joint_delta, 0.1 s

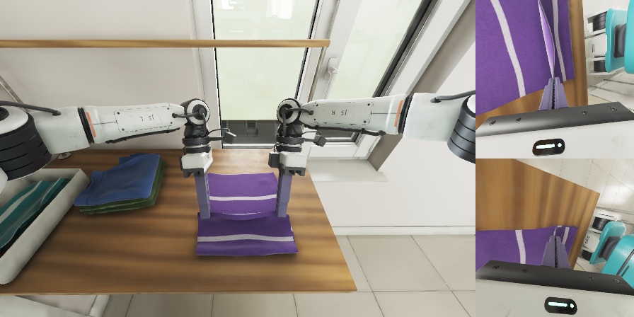R joints 98 21 -115 72 -51 91 -47, 419 -117 38, -51 7 -86, -86 -3 51, 2. L joints 91 19 -103 72 -58 94 -39, 414 86 39, -51 -7 -86, -86 1 51, 3. Torso joints 273. Base. Head 0 42. Camera 154 0 468, 74 0 -67, 0 -100 0

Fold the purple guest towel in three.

R483483500458502515479498 L487482498456501513477497 B500500500 E499500
